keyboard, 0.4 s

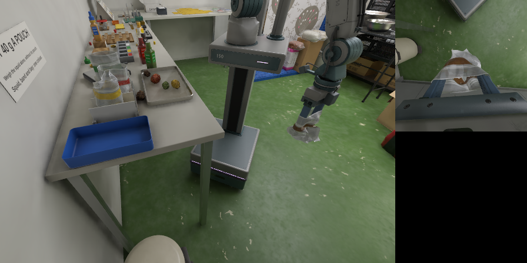R 394 383 512, 0 100 0, 87 0 50, 66. Base. Camera 1236, 0 66 75, 100 0 0

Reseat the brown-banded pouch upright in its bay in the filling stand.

> r1 z2
